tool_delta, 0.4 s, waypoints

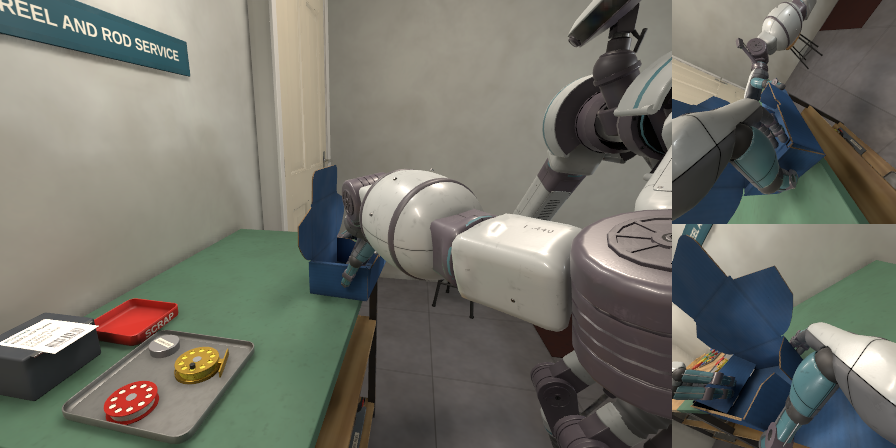R 65 352 949, -23 39 -89, -97 0 25, 119, tips 21 -26 145, 30 142 147, 6 142 148. L 32 332 758, -37 92 13, -32 1 -95, 53, tips 22 -23 153, 30 -96 155, 6 -96 154. Base. Camera 1211, 0 27 96, 100 1 0

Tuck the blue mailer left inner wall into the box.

R500500500498500501500t500500500i500498501m500500499 L506504522500504500494t499495500i499501500m500507500 B500500500
